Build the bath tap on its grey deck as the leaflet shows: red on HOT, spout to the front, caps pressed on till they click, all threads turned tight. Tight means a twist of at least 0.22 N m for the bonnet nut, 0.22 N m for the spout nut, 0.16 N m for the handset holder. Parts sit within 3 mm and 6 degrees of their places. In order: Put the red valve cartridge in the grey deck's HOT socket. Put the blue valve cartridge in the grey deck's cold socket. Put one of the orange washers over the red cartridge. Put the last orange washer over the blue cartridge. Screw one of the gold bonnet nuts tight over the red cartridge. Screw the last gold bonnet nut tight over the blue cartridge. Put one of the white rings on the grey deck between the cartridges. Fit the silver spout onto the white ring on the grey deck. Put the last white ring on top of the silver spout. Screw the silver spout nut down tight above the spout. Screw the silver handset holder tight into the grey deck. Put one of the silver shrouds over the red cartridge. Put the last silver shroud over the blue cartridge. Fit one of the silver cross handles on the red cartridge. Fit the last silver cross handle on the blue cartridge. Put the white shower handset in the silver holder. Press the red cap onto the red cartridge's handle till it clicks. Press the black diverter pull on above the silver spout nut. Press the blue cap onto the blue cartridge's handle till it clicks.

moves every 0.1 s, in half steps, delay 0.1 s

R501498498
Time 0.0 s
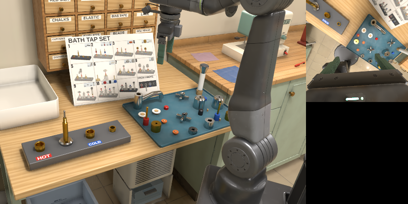C531 R522608512500600500531500595110e570530436

R513496499501506503500
R532492503503514507500
R554486505504522508500
R568482507505526511500
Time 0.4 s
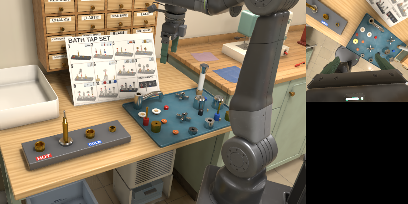C531 R527607513497600501537500593110e573530434

R575482507507530512500
R576480508507530512500
R575480510508530510500
R574482512509530508500
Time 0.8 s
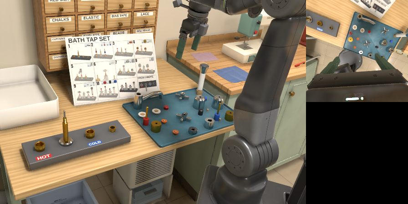C531 R543603515489599507557500582110e580529426

R574482509509530508500
R575480510509530508500
R575480510509530508500
R575482510510530507500
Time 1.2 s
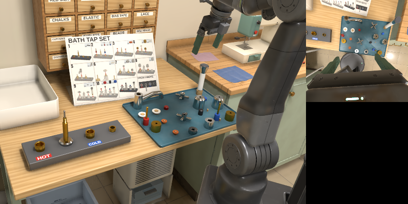C531 R560599518484597517574500567110e584529418

R565484511511526505500
R550488508508520503500
R529492503503514502500
R510496500502506501500
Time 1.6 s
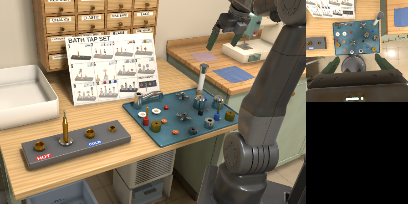C531 R572596520484595525585500553110e585529413

hold
R498500499
hold
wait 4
R478516497498500499460
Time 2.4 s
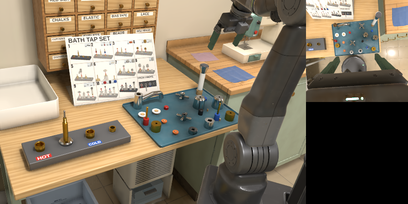C531 R574596520484595526586500551110e585529412

R455534498495500497460
R435550499492500494460
R425560500492500494500
R419566498492500494500
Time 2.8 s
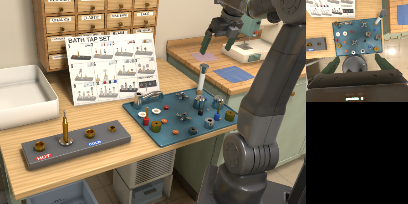C531 R567601520486596524586500551110e585529416

R420564497491500496460
R420564497491498496463
R421564499491498496500
R419564498489500495500
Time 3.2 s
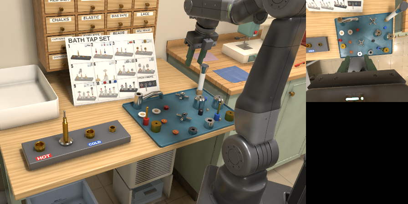C531 R548617519491598516586500551037e580529427

R419564498489500495500
R422564498492500494500
R422564498492500494500
R425568497491500496500
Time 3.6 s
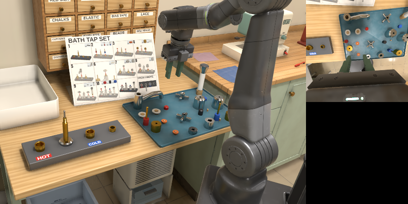C531 R530632519496600508586499551037e569531440

R432574497492500497500
R441578498494500498500
R453580497494500498500
R472570498
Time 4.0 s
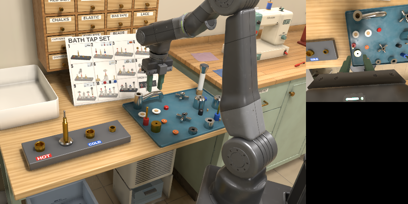C531 R515648519499600502586499551037e554537453

R489550498
R499524497500500500500
R502506497
hold
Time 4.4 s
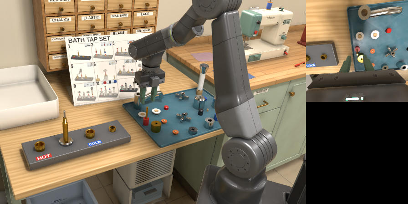C531 R511660519500600500586500551037e547541458

hold
R501498498
hold
hold
R504498498
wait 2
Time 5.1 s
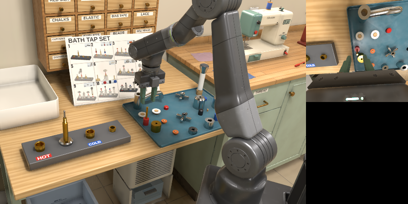C531 R511660519500600500586500551037e547541458

hold
R501520498
R500542500
R500556500
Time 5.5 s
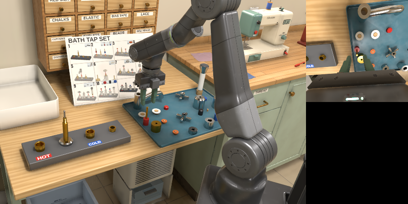C531 R511663519500600500586500551037e547542459

R501558498
R501560498
R501558498
R501548498
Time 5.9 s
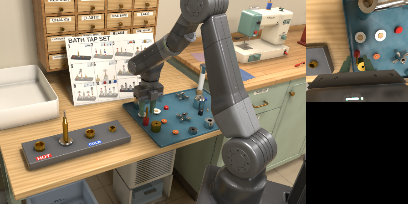C531 R511676519500600500586500551037e541547465

R501534498
R501516498
hold
R502498497
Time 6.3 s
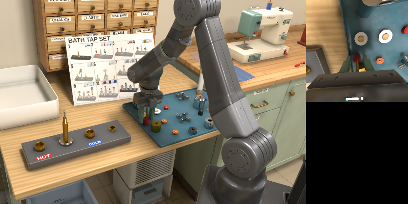C531 R511683519500600500586500551037e537551469

R502498497500500500463
hold
hold
hold
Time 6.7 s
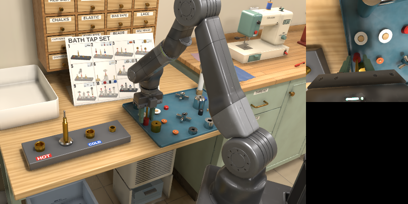C531 R511683519500600500586500551033e537551469

hold
hold
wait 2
R498470496
R491440492
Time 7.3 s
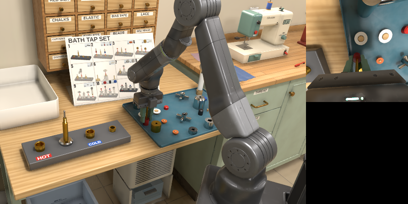C531 R511683519500600500586500551022e537551469

R473420479
R453418466
R437426454
R427436448
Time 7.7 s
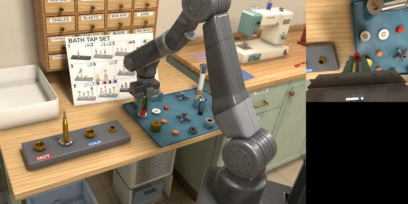C531 R505668515500600500586500551022e542544460

R421446446
R417452444
R417458441
R417462441
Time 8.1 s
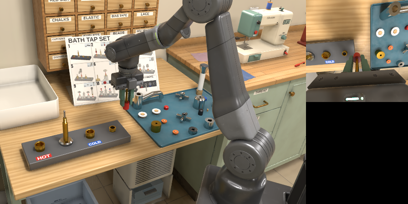C531 R488655504501600500586499551022e540542450

R416464443
R414464442
R415462440
R417462441
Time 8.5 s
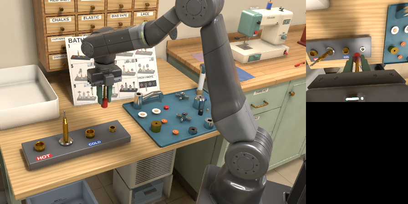C531 R469647491501600500586499551022e534543444

R417464441
R414464442
R414468442
R412478440
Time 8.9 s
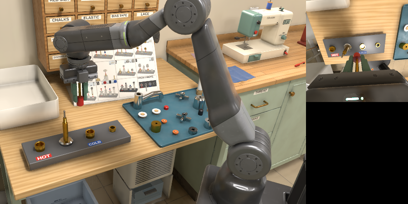C531 R452640480501600500586499551022e526547439

R412498440
R417520441
R432550451
R447576464
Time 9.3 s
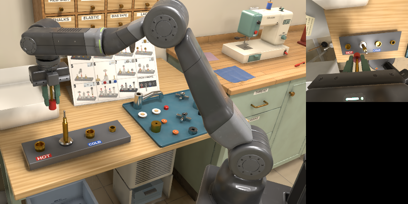C531 R430639465501600500586499551022e513555434

R465594476
R480598487
R495580494
R501558498
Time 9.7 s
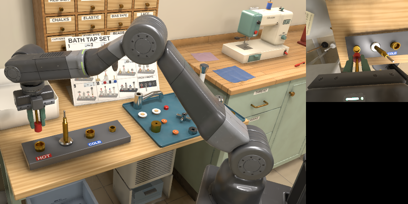C531 R421656459501600500586499551022e503565432

R503528499
hold
R502498501
hold
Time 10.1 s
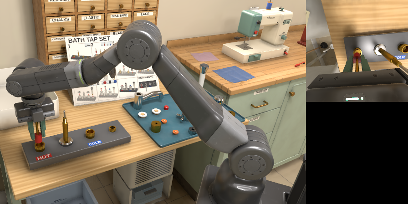C531 R421666459500600500586500551022e500568432

hold
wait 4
R503510502
R505522503
R505526503
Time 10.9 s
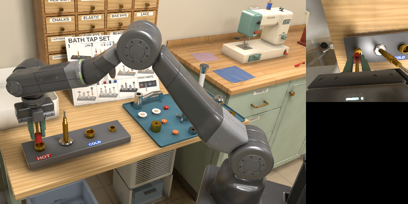C531 R421667459500600500586500551022e500568433

R503524499
R503520499
R503514499
R502506501
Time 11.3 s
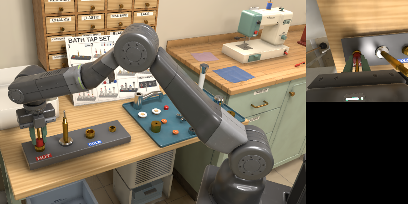C531 R421673459500600500586500551022e498570433

hold
hold
R503500499500500500515
hold
hold
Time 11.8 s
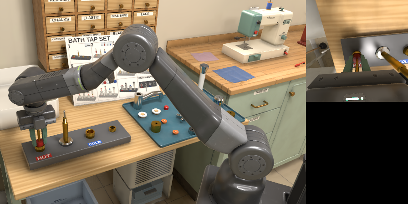C531 R421674459500600500586500551022e498571433

hold
hold
hold
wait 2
R500470500
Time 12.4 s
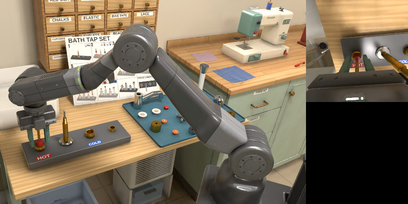C531 R421674459501600500586500551037e498571433

R500440500
R503412499
R506398502
R519396508
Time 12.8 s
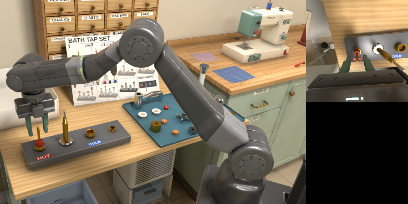C531 R421660459500600500586500551037e502566433

R535404516500498500500
R560424529
R582448539500498500500
R593470544500498500500
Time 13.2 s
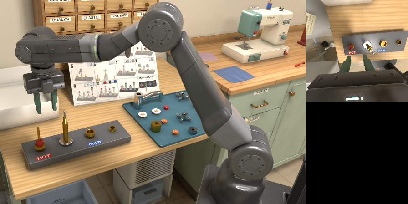C531 R431641464500600500585500552037e512556433

R598486545500496500500
R598498545
R599506546500498500500
R599510546501498498500
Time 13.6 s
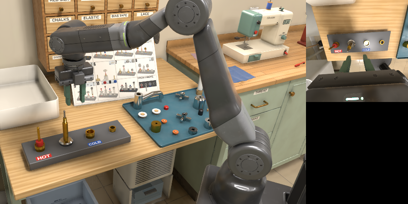C531 R452639474499600500584501554037e528545436

R599510546501496498500
R598510545
R598508545500498500500
R598508545500498500500
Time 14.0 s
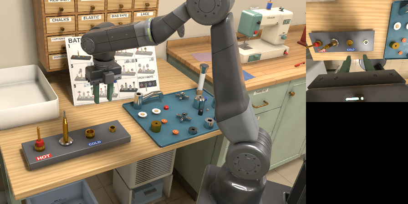C531 R474642484499600500583500556037e540539439

R599510546501496498500
R599512546
R598510545501498498500
R598510545500498500500
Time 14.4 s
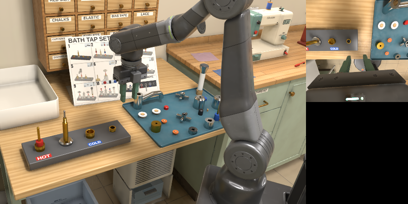C531 R495644495500600500582500558037e551535441

R598510545500496500500
R598510545
R598510545501498498500
R598510545501498498500
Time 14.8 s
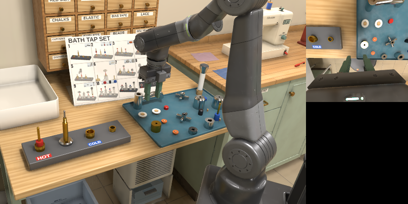C531 R517647505499600499580501560037e559534443

R598510545501496498500
R598510545
R598510545501498498500
R597510546501498498500
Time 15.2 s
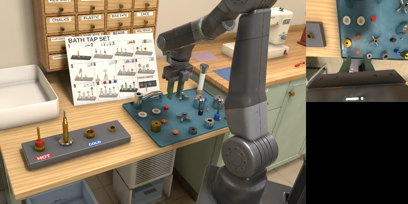C531 R536649514499600500579501561037e565533447

R597510546501496498500
R597510546
R597512546501498498500
R597512546501496498500
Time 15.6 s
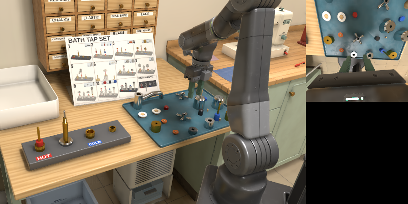C531 R557652524499600500578501563037e570534453

R597512546
R596516544501498498500
R590520542501498498500
R570522533501498498500
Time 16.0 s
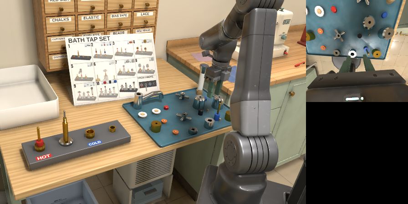C531 R581655535499600500576501565037e576537463

R545522523
R521514512
R505504503
hold
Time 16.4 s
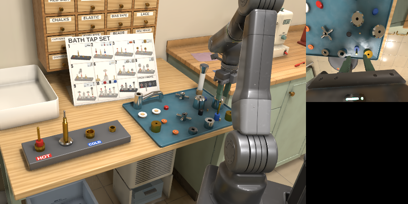C531 R590659539500600500576501565037e579540470

hold
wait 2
R497500498
hold
hold
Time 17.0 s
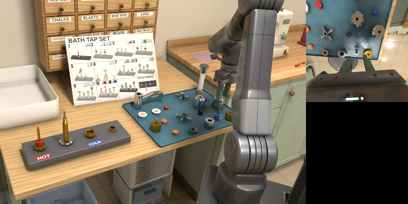C531 R590659539500600500576500565037e579540470

hold
R499520497
R499544497
R498556499
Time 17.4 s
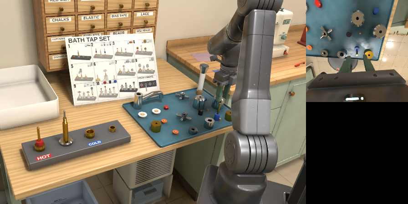C531 R589661539500600500576500565037e579540471

R498560499
R499562497
R499558497
R499548497
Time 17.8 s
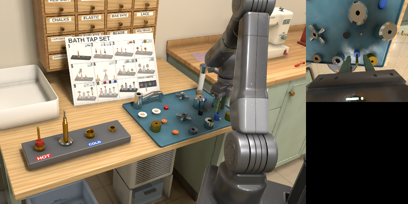C531 R589676539500600500576500565037e578546480

R499534497
R499516497
hold
hold
